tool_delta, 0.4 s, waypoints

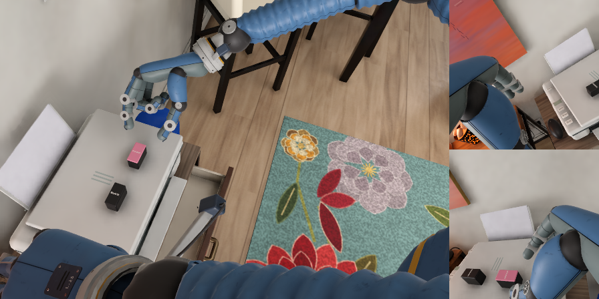R -113 764 508, -23 64 -73, -95 0 30, 38, tips 27 30 198, 27 119 199, 11 70 119, -18 65 106. L -136 588 98, 0 100 0, 96 0 -29, 154, tips 26 17 196, 37 -167 198, 7 -168 200, -22 -169 194. Camera 1701, 10 86 51, 99 -11 0

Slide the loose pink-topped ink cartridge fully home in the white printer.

R499500528501500499490t500508500i500494500m500500500r500500500 L500500500
